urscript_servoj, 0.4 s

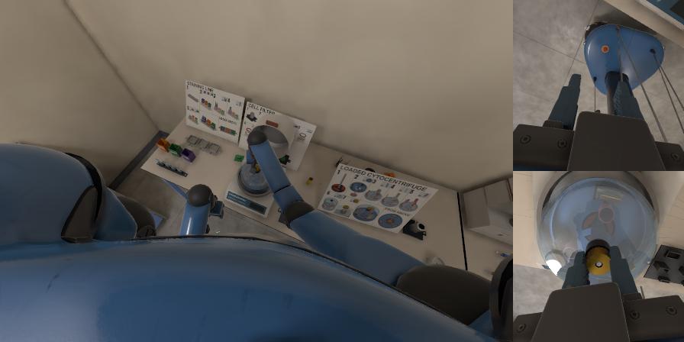R joints -36 29 72 0 -100 25, 505 96 206, 1 0 -100, 20 -98 0, 29. L joints 3 -31 139 0 -108 1, 236 223 221, 0 0 -100, 6 -100 0, 44. Torso joints 828. Base. Camera 93 14 954, 46 10 -88, 20 -98 0
servoj([-0.6354, 0.4981, 1.2491, -0.0061, -1.7393, 0.4280]) # right
rq_move(177) # right
servoj([0.0481, -0.5469, 2.4281, 0.0005, -1.8853, 0.0121]) # left
rq_move(136) # left
set_torso([0.828])
set_base([0.000, 0.000, 0.0000])

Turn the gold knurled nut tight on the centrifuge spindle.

servoj([-0.6354, 0.5035, 1.2412, -0.0068, -1.7422, 1.0546]) # right
rq_move(255) # right
servoj([0.0494, -0.5466, 2.4278, 0.0007, -1.8853, 0.0109]) # left
set_base([0.000, 0.000, 0.0001])
